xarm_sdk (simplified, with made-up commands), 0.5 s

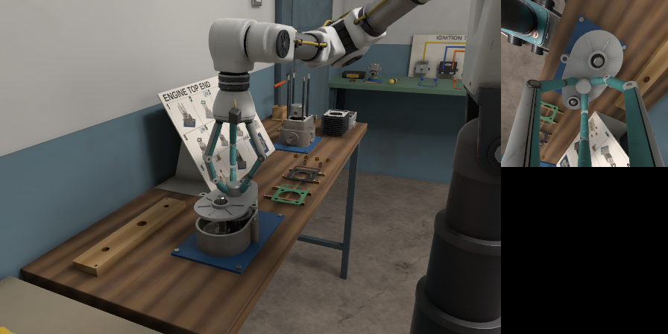R 443 -75 111, 3 2 -100, 99 -12 3, 27, tips 0 -20 198, 16 10 198, -18 10 199. Base. Camera 151 615 451, 32 -87 -37, -94 -34 -1
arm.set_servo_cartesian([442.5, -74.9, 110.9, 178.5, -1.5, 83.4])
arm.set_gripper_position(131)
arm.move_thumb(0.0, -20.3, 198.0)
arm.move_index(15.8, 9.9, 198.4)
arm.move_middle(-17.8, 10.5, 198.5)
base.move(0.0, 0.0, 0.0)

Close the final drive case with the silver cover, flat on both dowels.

arm.set_servo_cartesian([442.1, -74.4, 99.0, 178.5, -1.6, 83.4])
arm.set_gripper_position(59)
arm.move_thumb(0.0, 6.0, 188.9)
arm.move_index(-17.8, -10.1, 181.4)
arm.move_middle(18.2, -12.6, 179.6)
base.move(0.1, -0.1, 0.0)
